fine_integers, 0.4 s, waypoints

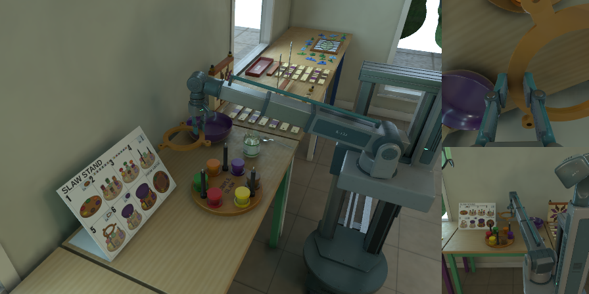R 226 -743 173, 0 0 -100, 89 -45 0, 22. Base. Camera 1331 -120 971, -74 -35 -58, -43 91 0
22584,-74295,17256,26766,16446,-12,2203,0,0,0

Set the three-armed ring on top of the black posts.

25627,-58627,21277,27132,15763,43,973,10,0,0
